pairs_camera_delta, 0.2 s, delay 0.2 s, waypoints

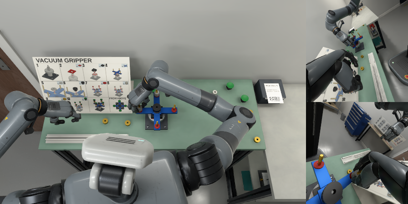R -60 25 1112, 0 44 90, -87 44 -22, 12, tips 17 32 123, 25 62 124, 6 59 124, -14 43 56. L -341 77 1006, 0 46 89, -94 30 -15, 13, tips 17 -26 108, 26 -67 109, 6 -44 75, -13 -41 66. Camera 1141, 0 -45 -89

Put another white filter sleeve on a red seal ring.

R: position x=+0 y=+2 z=+5 rotation rx=-0.4 ry=+0.2 rz=-0.1 grip=+3 thumb thumb_x=+0 thumb_y=-2 thumb_z=+0 index index_x=+0 index_y=+1 index_z=+0 middle middle_x=+0 middle_y=+2 middle_z=+0 ring ring_x=+0 ring_y=-1 ring_z=+0 | L: position x=+0 y=+0 z=+0 thumb thumb_x=+0 thumb_y=+0 thumb_z=+0 index index_x=+0 index_y=+0 index_z=+0 middle middle_x=+0 middle_y=+0 middle_z=-1 ring ring_x=+0 ring_y=+0 ring_z=+0
